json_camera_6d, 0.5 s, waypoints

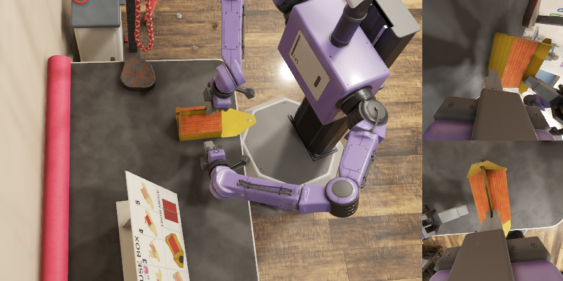R -3 -100 1733, -29 43 86, -17 -90 39, 3. L -7 16 1760, -23 -54 81, -2 -83 -56, 0. Base. Camera 1654, 10 -41 -91
{"right": {"position": [-0.003, -0.100, 1.733], "rotation": [-0.941, 0.026, -0.336, -0.166, -0.904, 0.394], "gripper": 0.003}, "left": {"position": [-0.007, 0.016, 1.760], "rotation": [-0.973, 0.149, -0.179, -0.024, -0.829, -0.559], "gripper": 0.000}, "base": [0.000, 0.000, 0.000]}

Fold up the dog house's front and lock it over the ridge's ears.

{"right": {"position": [0.000, -0.113, 1.704], "rotation": [-0.943, 0.031, -0.332, -0.168, -0.904, 0.392], "gripper": 0.000}, "left": {"position": [0.090, -0.008, 1.814], "rotation": [-0.981, 0.114, -0.157, -0.014, -0.850, -0.526], "gripper": 0.000}, "base": [0.000, 0.000, 0.001]}
